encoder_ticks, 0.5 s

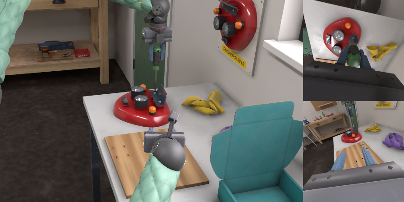R joints 70 25 -64 108 -70 43 -32, 668 210 963, -16 95 -27, 99 16 -1, 50. L joints 1 128 -14 101 -55 72 112, 594 716 995, 0 3 -100, 93 36 1, 32. Torso joints 463. Camera 741 -808 1608, -9 88 -47, 99 12 4
2839,2329,1319,3276,1252,2536,1681,50,2056,3503,1883,3195,1417,2869,3317,32,463

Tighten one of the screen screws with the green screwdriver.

2838,2330,1319,3276,1253,2536,1679,50,2110,3374,1949,3195,1312,2974,2646,0,463
